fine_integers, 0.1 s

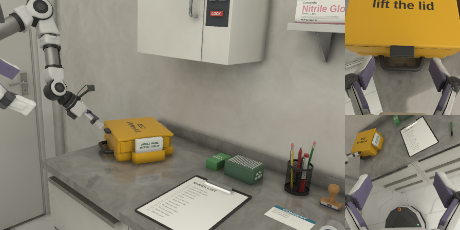R 545 -273 1317, 53 66 -54, 52 -75 -41, 96. L 535 446 1029, 69 28 -67, 38 -93 0, 86. Camera 790 -852 1446, 3 96 -28, 100 -2 4
54500,-27335,131685,-22730,-4475,-9764,9600,53541,44587,102884,-26870,-5222,-11891,8575

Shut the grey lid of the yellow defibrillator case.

54423,-27348,131722,-22735,-4474,-9784,9600,51985,43963,107504,-26880,-5226,-11870,9293
